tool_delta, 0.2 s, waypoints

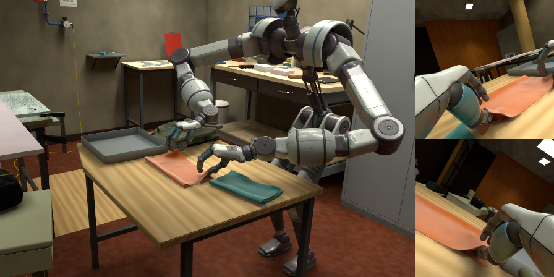R -132 611 1713, -42 83 -37, -67 -56 -49, 15, tips 22 40 153, 30 76 154, 6 76 154. L 9 608 1477, -60 78 19, 80 55 23, 22, tips 22 -36 153, 30 -79 155, 6 -79 155. Base. Camera 1372, 1 31 95, 100 -3 0

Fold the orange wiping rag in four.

R500499495503500500512t500493500i500507500m500507500 L502502495497498500505t500503500i500496500m500497500 B500500500
